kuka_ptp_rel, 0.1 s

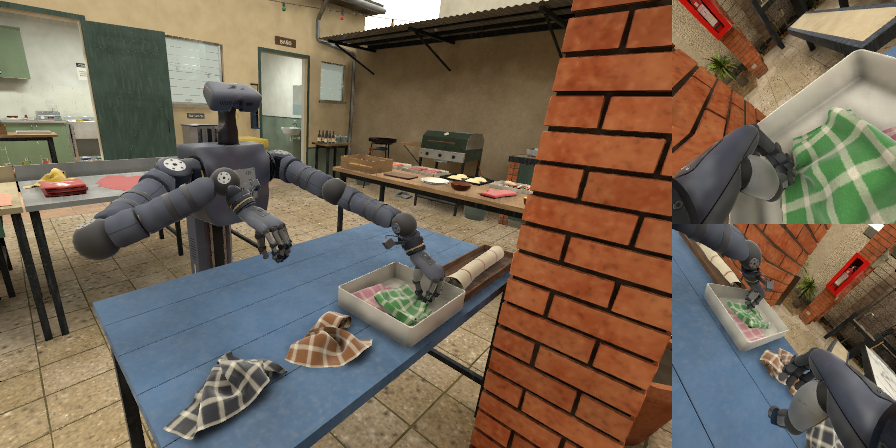R joints 60 58 -47 130 56 -82 45, 495 -192 164, 14 4 -99, 95 28 14, 37, tips 15 21 124, 21 73 125, 4 73 125, -13 73 121, -27 76 109. L joints 80 -4 -63 12 55 -49 11, 799 104 22, 0 0 -100, -99 10 0, 0, tips 15 -35 124, 21 -50 126, 5 -49 126, -12 -47 122, -27 -49 110. Torso joints 603. Base. Camera 1105 -740 529, -57 75 -32, 79 62 4

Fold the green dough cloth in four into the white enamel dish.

R: GRIP(37.3)
L: PTP_REL {A1 0.16, A2 -0.06, A3 0.05, A4 -0.08, A5 0.01, A6 -0.12, A7 -0.03}
